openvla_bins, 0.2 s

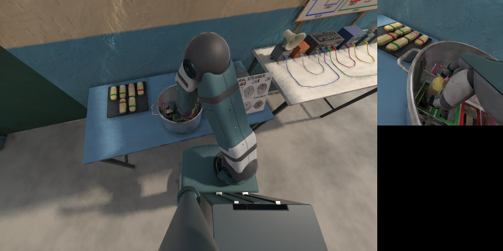R -128 -83 828, -36 44 82, -19 -90 40, 24, tips 15 20 124, 15 74 125, 6 44 66. Base. Head 0 66. Camera 889, 0 -41 -91

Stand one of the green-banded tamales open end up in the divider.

128 129 131 128 128 128 26 128 128 128 128 128 128 128 128 128 128 128 128 128 128
